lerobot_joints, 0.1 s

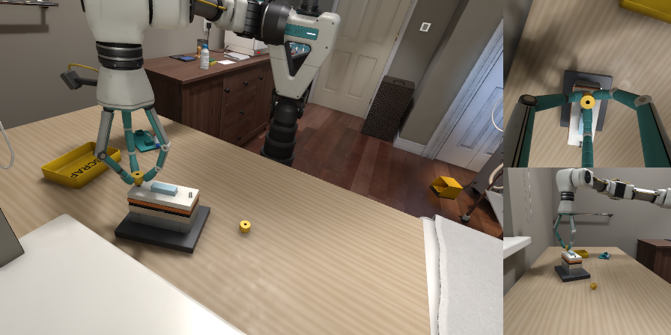R joints 107 24 -99 73 100 -88 -122, 733 -136 900, 0 0 -100, -98 18 0, 19, tips 0 -15 199, 15 8 199, -14 9 199. Torso joints 257. Base. Camera 1042 172 1214, -80 -22 -55, -35 93 14
{"j1.pos": 106.9, "j2.pos": 24.3, "j3.pos": -99.1, "j4.pos": 73.2, "j5.pos": 99.6, "j6.pos": -87.6, "j7.pos": -121.8, "grip.pos": 11, "thumb_x.pos": 0.0, "thumb_y.pos": -14.8, "thumb_z.pos": 199.2, "index_x.pos": 14.6, "index_y.pos": 7.9, "index_z.pos": 199.2, "middle_x.pos": -13.8, "middle_y.pos": 9.0, "middle_z.pos": 198.7, "t1.pos": 256.9, "forward.pos": 0.0, "left.pos": 0.0, "turn_left.pos": 0.0}

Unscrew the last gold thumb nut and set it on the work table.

{"j1.pos": 107.0, "j2.pos": 24.4, "j3.pos": -99.1, "j4.pos": 73.4, "j5.pos": 99.7, "j6.pos": -87.7, "j7.pos": -121.6, "grip.pos": 2, "thumb_x.pos": 0.0, "thumb_y.pos": -1.9, "thumb_z.pos": 195.2, "index_x.pos": -3.2, "index_y.pos": -0.5, "index_z.pos": 192.2, "middle_x.pos": 2.4, "middle_y.pos": -0.8, "middle_z.pos": 191.8, "t1.pos": 256.9, "forward.pos": 0.0, "left.pos": -0.1, "turn_left.pos": 0.0}
